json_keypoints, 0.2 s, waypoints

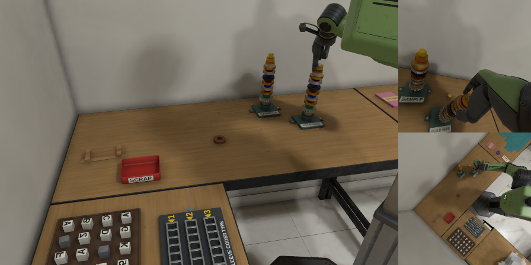R 393 -355 254, 1 2 -100, 49 -87 -2, 24, tips 16 21 124, 17 77 126, 7 44 74, -10 40 66. Base. Camera -159 684 704, 63 -53 -56, -66 -75 -2
{"arm": {"points": [391.2, -358.1, 374.0, 381.9, -335.8, 254.4, 403.4, -374.4, 253.7], "thumb": [15.6, 21.0, 124.2], "index": [16.6, 76.8, 126.2], "middle": [6.7, 43.6, 74.0], "ring": [-9.9, 40.3, 65.9]}, "base": [0.0, 0.0, 0.000]}

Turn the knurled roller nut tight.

{"arm": {"points": [375.4, -357.6, 371.8, 365.9, -336.0, 252.2, 385.9, -373.7, 251.4], "thumb": [15.9, 21.0, 124.3], "index": [14.9, 72.8, 125.2], "middle": [6.6, 43.9, 73.4], "ring": [-9.9, 40.4, 66.0]}, "base": [0.2, 0.0, 0.000]}
